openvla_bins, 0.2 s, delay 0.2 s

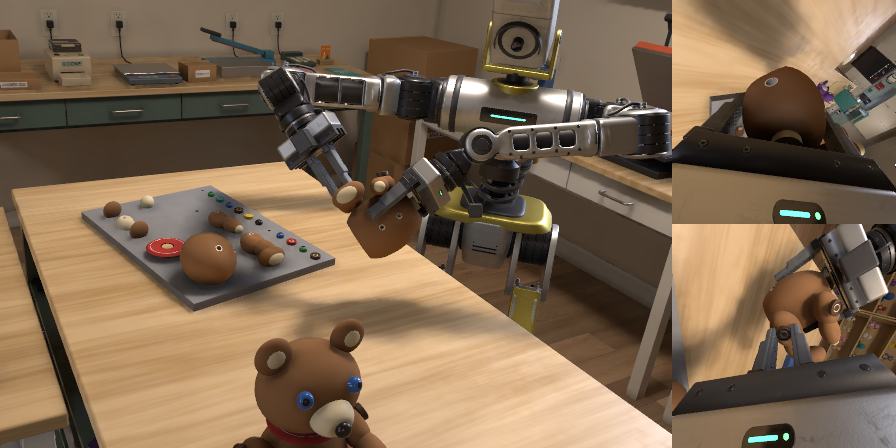R 9 -64 1196, 53 84 -12, 75 -53 -39, 19. L 83 -3 1187, -78 63 4, -31 -33 -89, 98. Base. Camera 625, 8 -91 -40

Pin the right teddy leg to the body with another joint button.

128 128 128 128 128 128 0 131 132 127 127 128 124 204 128 128 128
